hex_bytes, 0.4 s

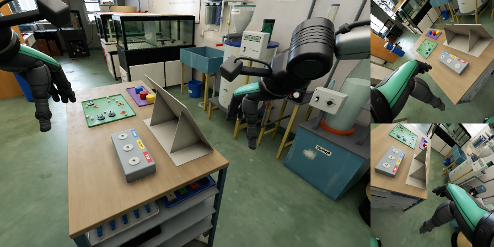R 134 239 354, 0 100 0, -18 0 98, 96, tips 15 -12 123, 21 106 124, 4 106 125, -13 107 122, -28 104 102. L -253 171 319, 0 100 0, 18 0 -98, 96, tips 15 12 123, 21 -106 124, 4 -106 125, -13 -107 122, -28 -104 102. Base. Head -10 30. Camera 546, 0 54 84, 100 -1 0

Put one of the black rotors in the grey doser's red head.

8008008008008008000008008008008008008008008008008008008008008008008008008008008008000008008008008008008008008008008008008008008008007A4D295B3800800
